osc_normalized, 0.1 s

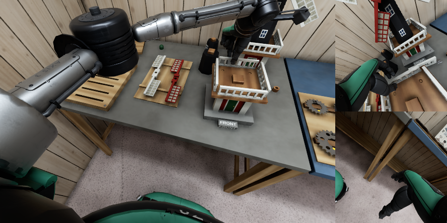R 115 -449 669, 1 1 -100, 100 0 1, 96, tips 15 -12 123, 21 106 124, 4 106 125, -13 107 122, -28 104 102. L 630 -53 994, -1 1 -100, -99 -16 1, 19, tips 15 -30 125, 23 -64 126, 6 -64 125, -10 -40 65, -21 -38 58. Base. Head 17 49. Camera 115 23 1316, 55 19 -81, 29 -96 -3

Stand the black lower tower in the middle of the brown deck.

[0.000, 0.000, 0.000, 0.000, 0.000, 0.000, -1.00, 0.000, 0.000, 0.000, 0.000, 0.000, 0.000, 0.000, 0.000, 0.000, 0.000, 0.000, 0.000, 0.000, 0.000, 0.000, 0.000, 0.000, 0.051, 0.000, 0.000, 0.000, 0.66, 0.000, 0.000, 0.000, 0.000, 0.000, 0.000, 0.000, 0.000, 0.000, 0.000, 0.000, 0.000, 0.000, 0.000, 0.000, 0.000, 0.000, 0.000, 0.000, 0.000]
